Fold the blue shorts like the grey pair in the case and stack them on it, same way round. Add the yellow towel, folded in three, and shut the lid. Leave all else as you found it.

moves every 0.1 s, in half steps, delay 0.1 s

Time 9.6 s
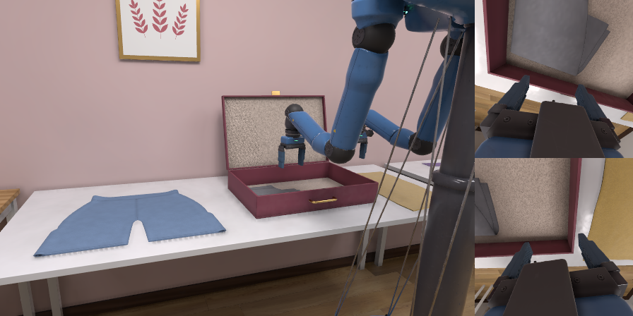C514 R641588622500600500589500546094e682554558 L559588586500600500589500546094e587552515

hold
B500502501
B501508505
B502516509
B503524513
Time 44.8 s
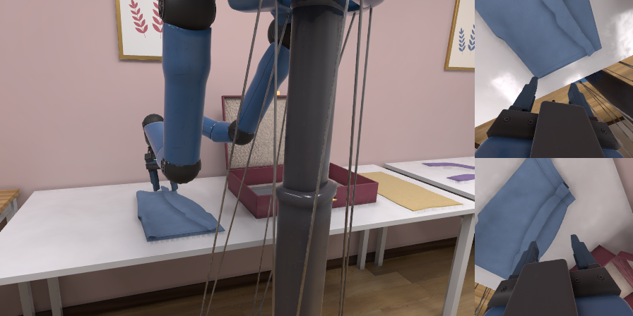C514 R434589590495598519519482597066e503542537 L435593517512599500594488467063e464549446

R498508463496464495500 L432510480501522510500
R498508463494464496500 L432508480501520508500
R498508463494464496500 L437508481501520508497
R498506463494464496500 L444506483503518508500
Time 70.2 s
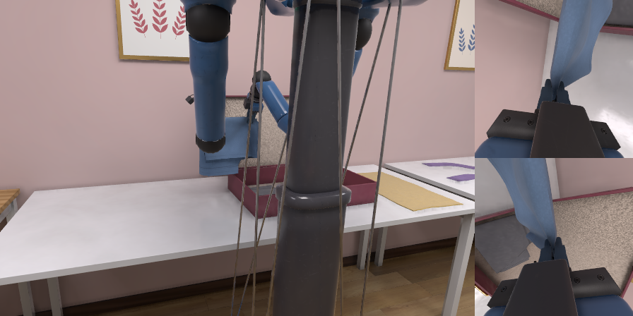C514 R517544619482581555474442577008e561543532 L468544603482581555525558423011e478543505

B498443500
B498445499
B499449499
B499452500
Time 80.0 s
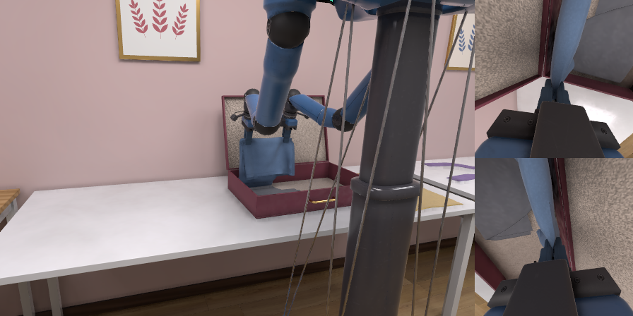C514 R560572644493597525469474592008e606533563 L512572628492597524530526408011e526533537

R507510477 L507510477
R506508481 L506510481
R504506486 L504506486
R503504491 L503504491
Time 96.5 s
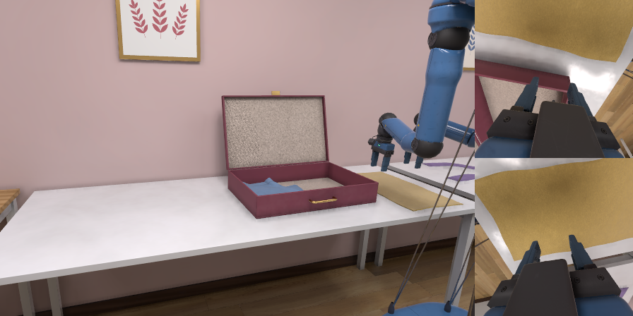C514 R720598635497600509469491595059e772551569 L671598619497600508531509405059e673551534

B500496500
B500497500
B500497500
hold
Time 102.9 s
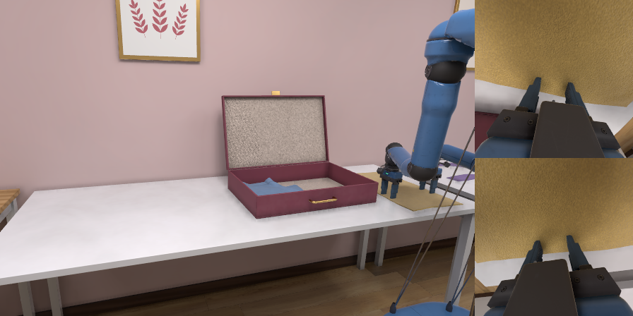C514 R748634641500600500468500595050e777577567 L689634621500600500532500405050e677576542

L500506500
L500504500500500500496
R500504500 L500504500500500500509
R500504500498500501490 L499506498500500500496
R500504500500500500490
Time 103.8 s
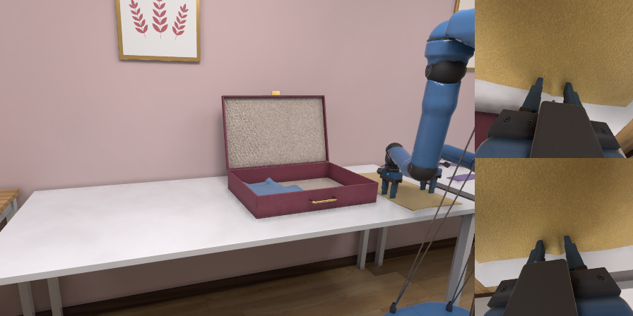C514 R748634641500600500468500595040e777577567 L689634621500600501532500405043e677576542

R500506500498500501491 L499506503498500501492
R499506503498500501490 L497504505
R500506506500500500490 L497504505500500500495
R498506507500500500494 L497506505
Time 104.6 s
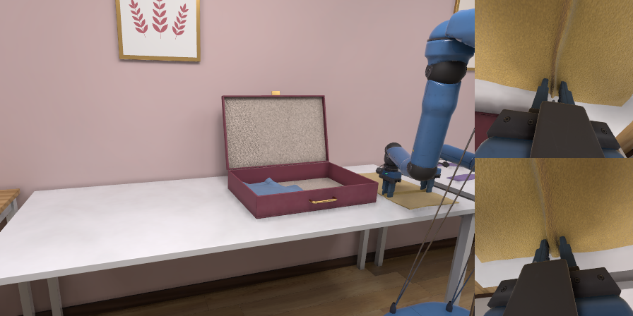C514 R748634643500600500468500595024e776576568 L688634623500600500532500405023e677576544

R499506509500500500493 L496506508500500500492
R497506509 L497506509
R496506508500500500493 L496506508500500500494
R499506509500500500493 L496506508500500500494
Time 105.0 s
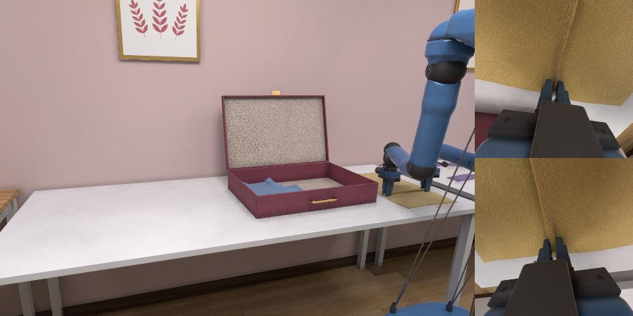C514 R747634644500600500468500595013e776576570 L688634624500600500532500405012e677575545

R499504509500500500495 L496506508
R497506509500500500495 L495506510
R497506509500500500495
L497506505500500500490
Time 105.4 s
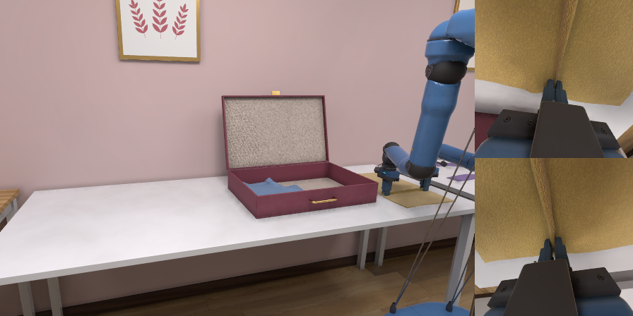C514 R747634646500600500468500595010e775576571 L687634626501600500532500405005e677575547

hold
R501506502
L498504501
hold
hold
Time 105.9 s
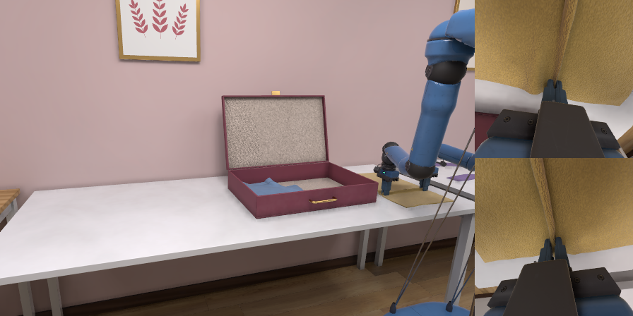C514 R747634646500600500468500595009e775576572 L687634626501600500532500405004e677575547

R499504503 L499502503
R499498504 L497498505
R499490509 L496490508501500502500
R497482511 L497480509
R496472514 L496472512501500502500
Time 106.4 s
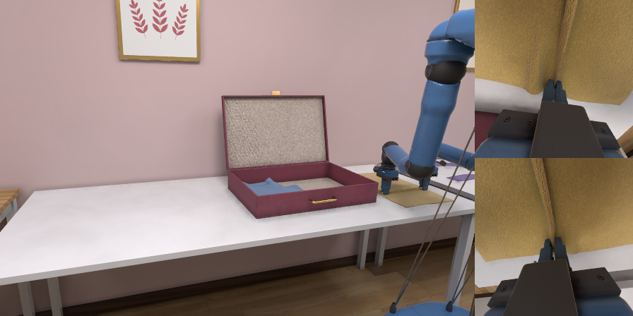C514 R746633647500600500468500595009e775576572 L687633627500600500532500405004e677575548

R496466514503500501500 L494466515503500501500
R494460519 L493460517503500501500
R492456521503500501500 L492456521503500501500
R492456526504500501500 L492456526503500503500
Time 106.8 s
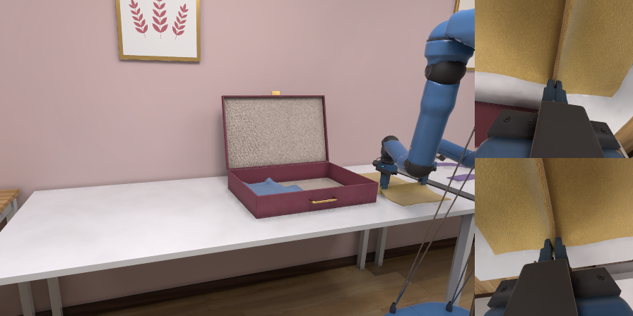C514 R745626651499600502468498595009e774576575 L686626631499600502532502405004e677575550

R492458528504500501500 L490458527505500503500
R490458528505500503500 L490460528505500503500
R490460528507500502500 L490460528505500503500
R491460530507500502500 L489460529507500502500
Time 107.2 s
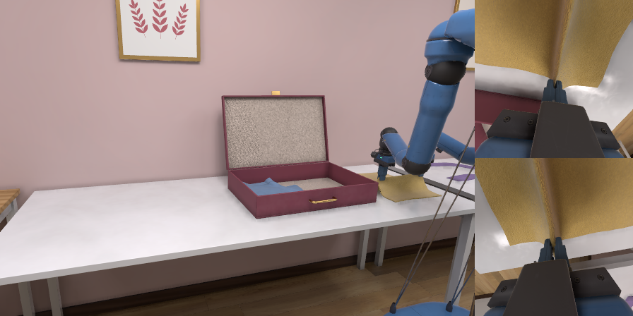C514 R743617657498600505468495595009e772575580 L684616637498600505531506405004e678573555

R489462531507500502500 L489462531507500502500
R490464533507500502500 L490464533507500502500
R490464533505500503500 L490464533508500504500
R490464533505500503500 L488464533508500504500
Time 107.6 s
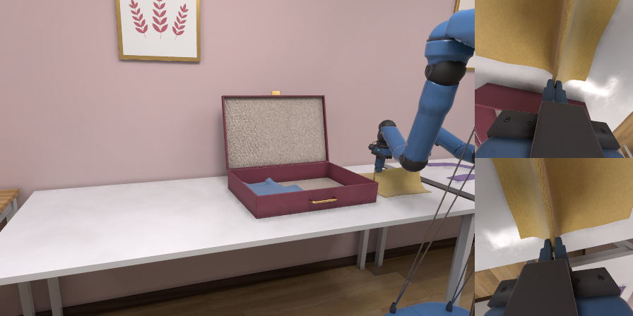C514 R741608664497599510468489594009e770574586 L681608643496599510531511406004e678571561

R488466535507500502500 L488464535507500502500
R488466535507502502500 L488466535507500502500
R487466538507500502500 L487468536507500502500
R487470538504500501500 L486470540505500503500
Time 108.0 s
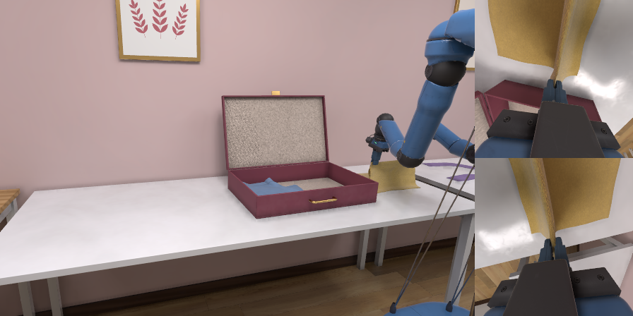C514 R738600671495599515469484594009e767571593 L679600651495599515531516406004e677569567

R488472540504500501500 L488472540505500503500
R489474537 L488474535
R490478533503500501500 L490478533
R490482527 L490482527503500501500
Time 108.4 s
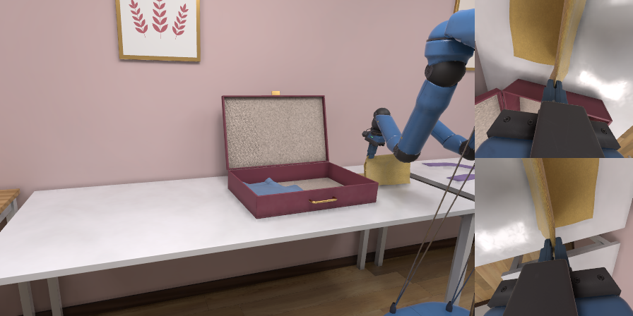C514 R736594680494598518469481593009e764568601 L676594660493598518531519407004e677565575

R492486520503500501500 L492486520
R496490512 L496490514503500501500
R498496507 L498494507
R499498504 L499496503
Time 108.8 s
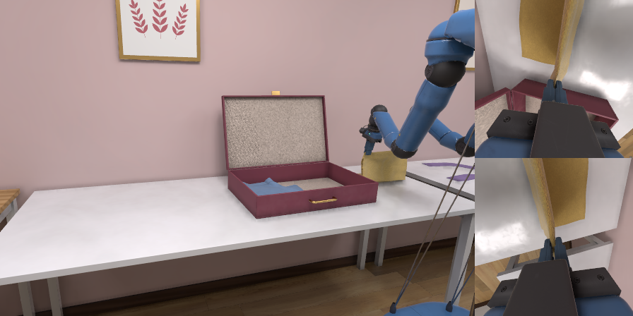C514 R734591685493598519469480593009e763566605 L674591665493598519531520407004e676563579

hold
L500500500
L500500500
hold
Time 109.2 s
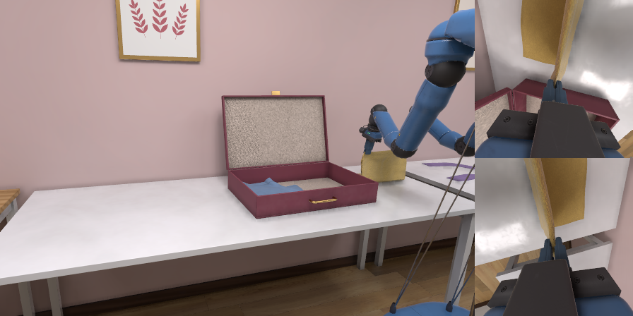C514 R734591685493598519469480593009e763566605 L674591665493598519531520407004e676563579

hold
hold
hold
hold
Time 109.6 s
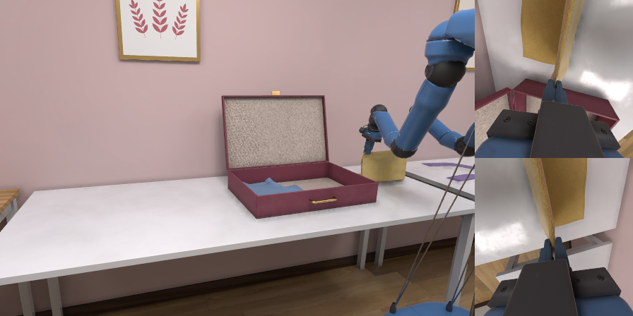C514 R734591685493598519469480593009e763566605 L674591665493598519531520407004e676563580

hold
hold
hold
hold
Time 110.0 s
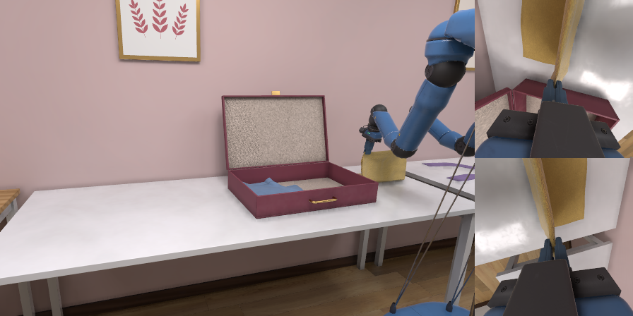C514 R734591685493598519469480593009e763566605 L674591665493598519531520407004e676563580

hold
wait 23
R501500502 L499500503
R499502504 L497504505
R496508508 L498508507502500499500
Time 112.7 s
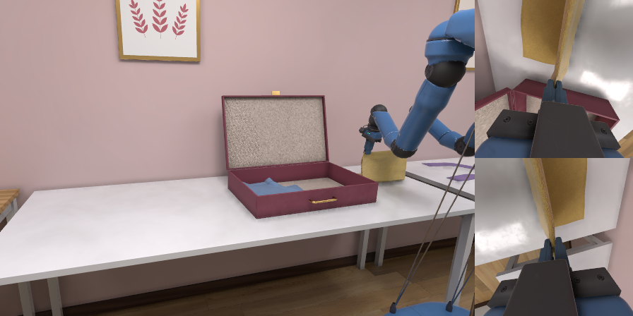C514 R734591685493598519469480593009e763566605 L674591665493598519531520407004e676562580

R496512508 L496512508
R498516501 L497516505
R503516495499500498500 L500516500499500498500
R504512486 L505514490
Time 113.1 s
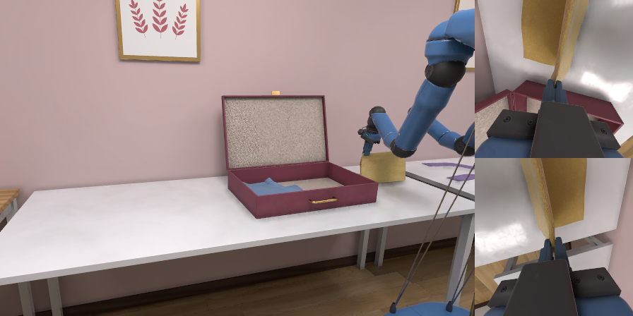C514 R733594687493598519469480593009e763565606 L673594667493598520531521407004e676562580

R506508479497500499500 L506510481497500499500
R508504474 L508506474
R510502473 L510504472
R511502471498500501500 L511502471
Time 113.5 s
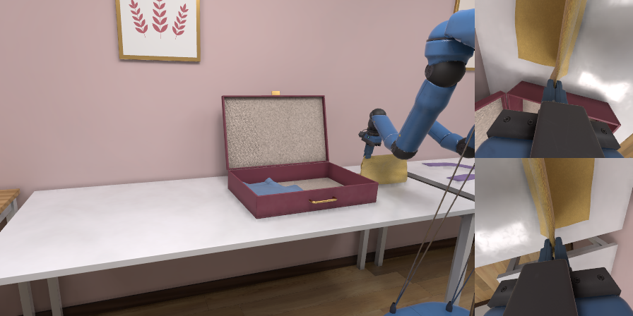C514 R734596683494598518469481593009e764567602 L675596663494598518531519407004e676564577

R511502469 L511500469498500501500
R510502472497500499500 L509502470
R510504472 L508504472
R510504472 L510506472
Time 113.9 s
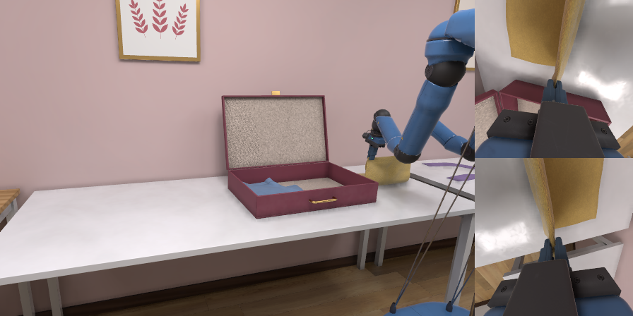C514 R737597676494598517469482593009e765570597 L677597657494598517531518407004e677567572

R508506472 L510506472
R508508474 L510508472
R508510474 L508510474499500498500
R508508479 L506508479
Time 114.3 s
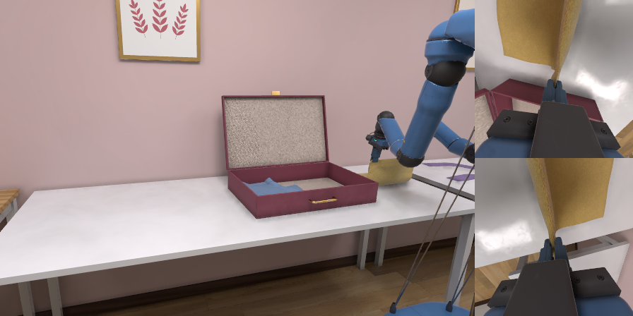C514 R739598670495599516469483593009e767572592 L679598651494598517531518407004e678569566

R505508484 L505506484
R503504491 L504506488
R502504493
L501500497
